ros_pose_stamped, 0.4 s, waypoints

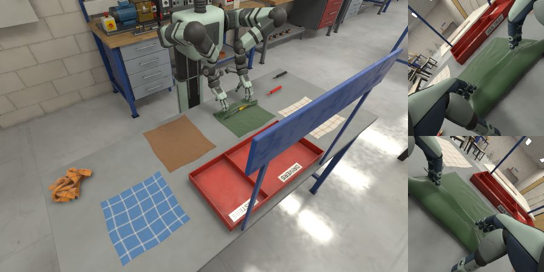R 368 -83 51, -7 10 -99, 100 -1 -7, 81, tips 12 -11 103, 18 88 105, 3 89 106, -10 90 103. L 368 71 51, -7 -11 -99, -100 2 7, 81, tips 12 10 103, 18 -87 105, 3 -89 105, -11 -90 102. Base. Camera 1077 -709 770, -57 40 -72, 59 81 -1
right_pose: {position: {x: 0.3681, y: -0.0831, z: 0.0512}, orientation: {x: -0.712, y: -0.700, z: -0.013, w: 0.061}}
right_gripper: {position: 0.0806}
right_thumb: {thumb_x: 0.0124, thumb_y: -0.0105, thumb_z: 0.1032}
right_index: {index_x: 0.0180, index_y: 0.0880, index_z: 0.1046}
right_middle: {middle_x: 0.0033, middle_y: 0.0890, middle_z: 0.1056}
right_ring: {ring_x: -0.0103, ring_y: 0.0903, ring_z: 0.1025}
left_pose: {position: {x: 0.3679, y: 0.0715, z: 0.0511}, orientation: {x: 0.702, y: -0.710, z: 0.012, w: 0.065}}
left_gripper: {position: 0.0806}
left_thumb: {thumb_x: 0.0123, thumb_y: 0.0099, thumb_z: 0.1034}
left_index: {index_x: 0.0176, index_y: -0.0875, index_z: 0.1048}
left_middle: {middle_x: 0.0029, middle_y: -0.0892, middle_z: 0.1052}
left_ring: {ring_x: -0.0106, ring_y: -0.0899, ring_z: 0.1024}
base: {forward: 0.0000, left: 0.0000, turn_left: 0.000}

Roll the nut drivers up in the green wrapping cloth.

right_pose: {position: {x: 0.3694, y: -0.0831, z: 0.0508}, orientation: {x: -0.712, y: -0.700, z: -0.013, w: 0.060}}
right_thumb: {thumb_x: 0.0125, thumb_y: -0.0104, thumb_z: 0.1037}
right_index: {index_x: 0.0180, index_y: 0.0890, index_z: 0.1046}
right_middle: {middle_x: 0.0034, middle_y: 0.0892, middle_z: 0.1056}
right_ring: {ring_x: -0.0102, ring_y: 0.0903, ring_z: 0.1026}
left_pose: {position: {x: 0.3687, y: 0.0703, z: 0.0504}, orientation: {x: 0.701, y: -0.709, z: 0.011, w: 0.069}}
left_thumb: {thumb_x: 0.0123, thumb_y: 0.0098, thumb_z: 0.1036}
left_index: {index_x: 0.0176, index_y: -0.0887, index_z: 0.1046}
left_middle: {middle_x: 0.0029, middle_y: -0.0887, middle_z: 0.1052}
left_ring: {ring_x: -0.0105, ring_y: -0.0898, ring_z: 0.1024}
base: {forward: 0.0003, left: 0.0000, turn_left: 0.000}
